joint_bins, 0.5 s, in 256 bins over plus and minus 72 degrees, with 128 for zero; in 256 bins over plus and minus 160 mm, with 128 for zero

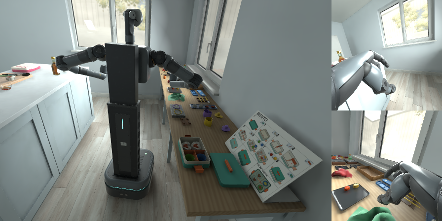R joints -27 66 -15 127 -33 -57 130, 488 -385 200, 67 0 -75, 52 -71 47, 37, tips 17 10 124, 27 83 125, 6 44 75, -13 40 67. L joints -27 72 -17 128 -33 -58 136, 487 382 206, 67 -1 -74, -53 -70 -47, 37, tips 17 -9 124, 27 -83 125, 6 -44 74, -13 -40 67. Torso joints 705. Base. Camera -1111 -358 669, 89 5 -46, 10 -99 8

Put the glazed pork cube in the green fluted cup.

127 128 129 128 128 129 129 97 128 128 128 128 128 128 128 128 128 128 128 128 127 128 128 129 128 128 128 99 128 128 128 128 128 128 128 128 128 128 128 128 128 151 130 146
